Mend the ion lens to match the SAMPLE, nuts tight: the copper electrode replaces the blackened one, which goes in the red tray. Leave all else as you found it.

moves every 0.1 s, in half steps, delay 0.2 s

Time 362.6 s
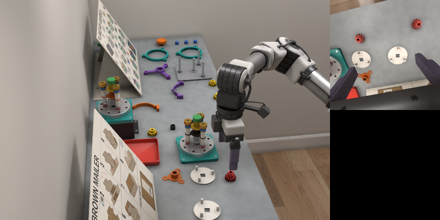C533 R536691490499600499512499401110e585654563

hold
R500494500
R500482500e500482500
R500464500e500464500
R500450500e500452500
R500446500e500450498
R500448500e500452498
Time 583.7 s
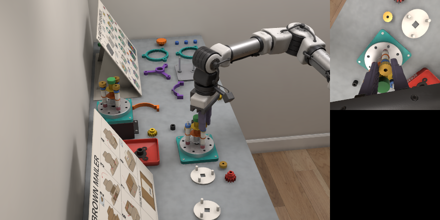C533 R524704542499600500433499426024e602652588

R496500498500620500500
R496500498500612500510
R498500500500574500506
hold
R500500500500506500500
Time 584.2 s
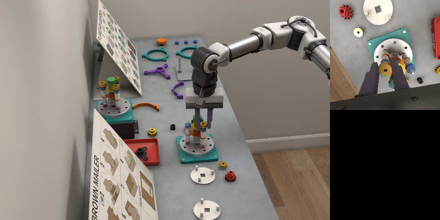C533 R523705541499600500401499517024e602646587

hold
hold
hold
hold
R502500500500454500500
R504500500500406502500
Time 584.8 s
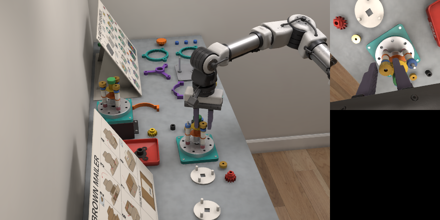C533 R523705541499600500403499523030e602646587

R504500502500382502500
R504500502500380500500
R504502502500380498500
R504502502500380498500
R502500504500380500500
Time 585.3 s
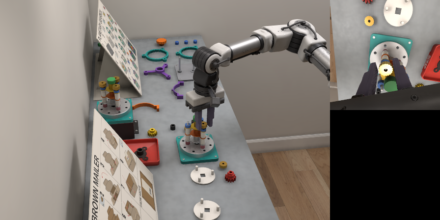C533 R524705541499600500423499436030e602652588

R502500504500386500500
R500500504500426500500
R500500502500470500500
R500500500
R500500500500500500485
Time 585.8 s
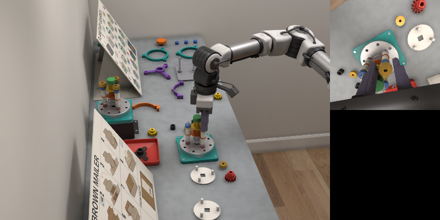C533 R524705542499600499488499401030e602656589

R500500500
hold
hold
hold
hold
R500500500500508500500
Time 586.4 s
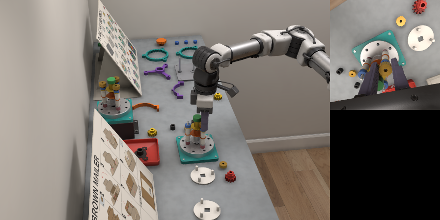C533 R524705542499600499488499401024e602656589

R500500498500546500500
R500500496500588500500
R498500496500612500500
R498500496500618500500
R496500496500620500500
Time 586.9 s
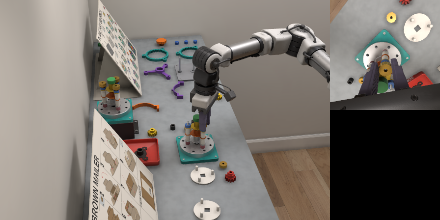C533 R524705542499600500442499419024e602653589

R496500498500620500500
R496500498500620500500
R496500500500612500510
R498500500500574500505
R500500500500524500500
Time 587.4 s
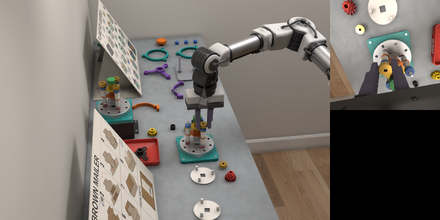C533 R523705541499600500400499508024e602647587

R502500500500460500500
R504500500500410500500
R504500500500384500500
R504500502500380500500
R504500502500380500500
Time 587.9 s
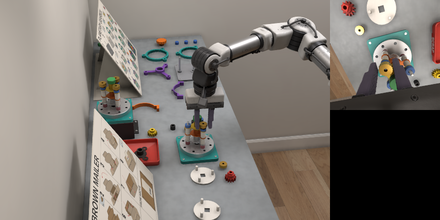C533 R524705541498600500404498471029e602650588

R504500504500380500500
R502500504500380500500
R502500504502388500486
R500500502502428500500
R500500500500478500500
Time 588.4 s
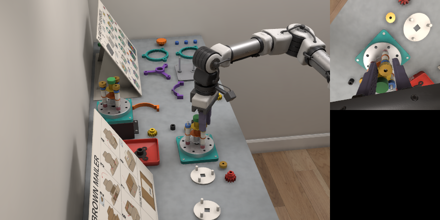C533 R524705542499600500475499403029e602655589

R500500498500542500500
R498500496500590500500
R498500496498614500500
R496500496498618500500
R496500498498618500500
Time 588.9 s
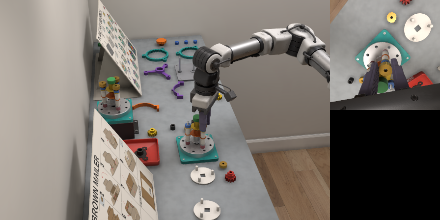C533 R524705542499600500441499419024e602653589

R496500498498620500500
R496500498500620500500
R496500500500612500510
R498500500500574500505
R500500500500524500500
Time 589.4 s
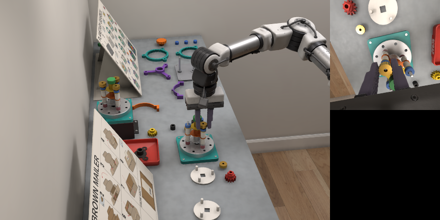C533 R523705541499600500400499508024e602647587

R502500500500460500500
R504500500500410500500
R504500502500386500500
R504500502500380500500
R504500502500380500500
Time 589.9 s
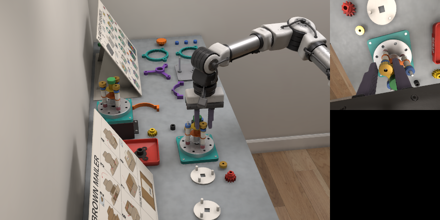C533 R524705541499600500404499471029e602650588

R504500504500380500500
R502500504500380500500
R502502504500388500486
R500500502500428500500
R500500500500478500500
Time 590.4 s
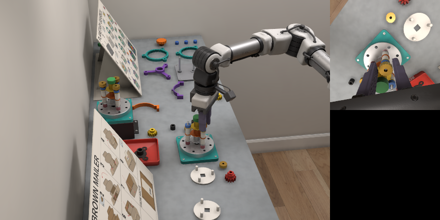C533 R524705542499600499475499403029e602655589

R500500498500540500500
R498500496500588500500
R498500496500614500500
R496500496500620500500
R496500498500620500500
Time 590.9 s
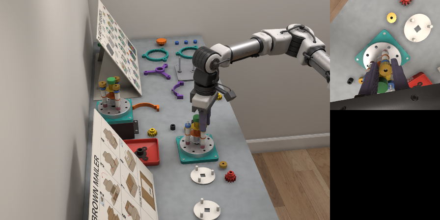C533 R524705542499600499442499419024e602654589

R496500498500620500500
R496500498500620500500
R496500500500612500510
R498500500500574500505
R500500500500524500500
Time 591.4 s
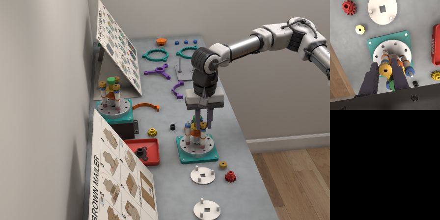C533 R523705541499600500400499508024e602647587

R502500500500460500500
R504500500500410500500
R504500500500384500500
R504500502500380500500
R504500502500380500500
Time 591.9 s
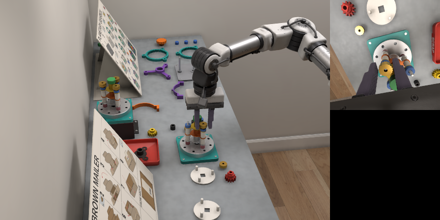C533 R524705541499600500404499471029e602650588

R504500504500380500500
R502500504502380500500
R502500504502388500486
R500500502500428500500
R500500502500478500500
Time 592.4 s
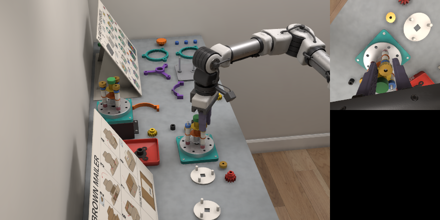C533 R524705542499600500475500403029e602655589

R500500500500542500500
R500500496500588500500
R498500496500614500500
R498500496500618500500
R496500496498620500500
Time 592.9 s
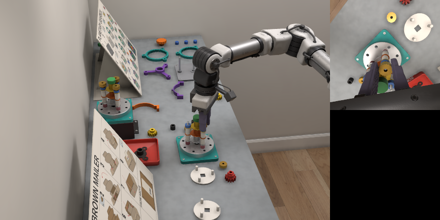C533 R524705542499600500442499419024e602653589

R496500498498620500500
R496500498498620500500
R496500500500612500510
R498500500500574500505
hold
